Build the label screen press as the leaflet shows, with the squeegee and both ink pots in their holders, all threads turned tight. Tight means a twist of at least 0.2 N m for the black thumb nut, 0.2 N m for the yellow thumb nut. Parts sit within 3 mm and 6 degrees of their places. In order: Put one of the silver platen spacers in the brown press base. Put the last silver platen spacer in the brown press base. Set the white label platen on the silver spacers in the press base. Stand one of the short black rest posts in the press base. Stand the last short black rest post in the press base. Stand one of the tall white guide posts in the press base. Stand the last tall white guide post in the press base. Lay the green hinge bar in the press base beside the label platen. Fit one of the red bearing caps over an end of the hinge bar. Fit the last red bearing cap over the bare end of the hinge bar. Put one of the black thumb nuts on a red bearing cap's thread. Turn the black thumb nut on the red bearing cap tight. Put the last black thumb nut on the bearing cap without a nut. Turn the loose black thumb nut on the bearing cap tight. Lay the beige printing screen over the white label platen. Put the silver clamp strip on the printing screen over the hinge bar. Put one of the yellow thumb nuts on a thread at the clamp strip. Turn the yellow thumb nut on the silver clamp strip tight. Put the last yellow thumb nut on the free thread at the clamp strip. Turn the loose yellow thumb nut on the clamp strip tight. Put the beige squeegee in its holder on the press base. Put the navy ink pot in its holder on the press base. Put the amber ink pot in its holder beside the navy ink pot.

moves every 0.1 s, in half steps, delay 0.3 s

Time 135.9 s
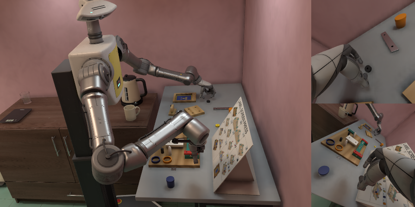C527 R520694485500600500517500598017t516527622i517575623m507547580r489543571e442640420 L568725686500600500400500491021t515475622i517423623m507453580r489457571e457656693

L496506502
L497500500
hold
Li500500501
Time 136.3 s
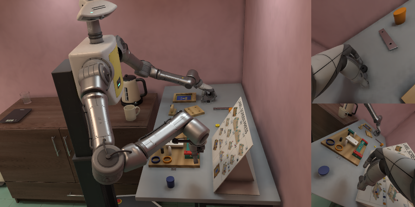C527 R520694485500600500517500598017t516527622i517575623m507547580r489543571e441640420 L570731685500600500400500491020t515475622i517424623m507453581r489457572e459658690

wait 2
Lt500497500i500502500
Lt501495500i501505500
hold
Lt501495500i501505500
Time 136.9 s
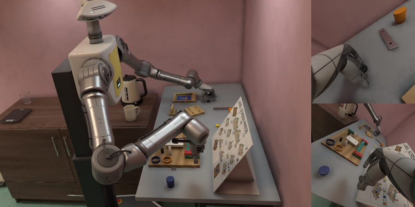C527 R520694485500600500517500598017t516527622i517575623m507547580r489543571e441640420 L570731685500600500400500491020t515475622i517424623m507453581r489457572e459658690

Lt501496500i500504500
Lt501496500i500504500
Lt499500500i499500500r500500499
Lt500498499i500503499m500500499
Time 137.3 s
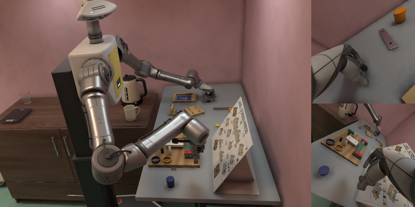C527 R520694485500600500517500598017t516527622i517575623m507547580r489543571e441640420 L570731685500600500400500491012t516469622i518430623m507453581r489457572e459658690

Lt500495499i501506498m500500496r500500497
Lt500492498i501507497r500500497
L498492499t500493498m500500496r500500497
L498482499t500492498i501507498m500500497r500500497
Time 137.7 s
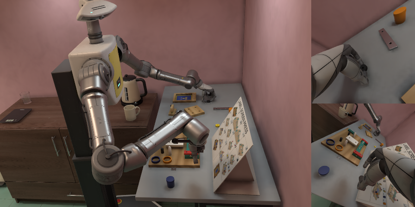C527 R520694485500600500517500598017t516527622i517575623m507547580r489543571e441640420 L570731685500600500400500491010t517468622i518431623m507453580r489457571e459658690

L497462495t500493498m500500497r500500497
L493438487500504500500t500493498m500500497r500500497
L484432462500508500500t500493498m500500497r500499497
L474444427500514500500
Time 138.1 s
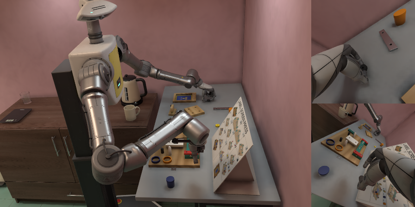C527 R520694485500600500517500598017t516527622i517575623m507547580r489543571e441640420 L570729685500600500400500491008t517467622i518432623m507453575r489457567e459658691

L465462403500520500500t500493498m500500497r500499497
L461478389500524500500t500493498m500500497
L459486382499524502500t500493498m500499497r500499498
L459490382499524502500t500493498
